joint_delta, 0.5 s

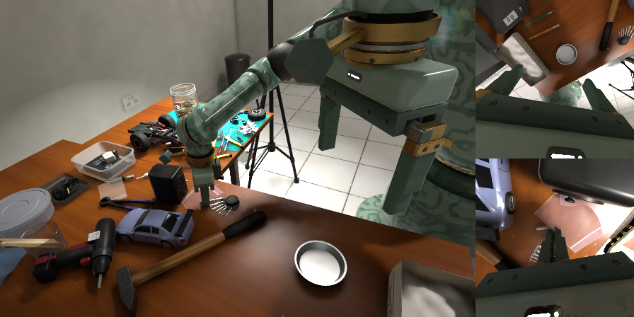R joints 84 9 -70 41 84 -88 62, 708 -147 17, 7 0 -100, -10 -100 -1, 4. L joints 119 42 -84 109 138 -121 109, 547 177 307, 0 0 -100, 0 -100 0, 110. Torso joints 88. Camera 729 372 495, -18 -80 -57, -96 28 -8

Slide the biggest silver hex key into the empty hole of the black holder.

R499498500495499502497515
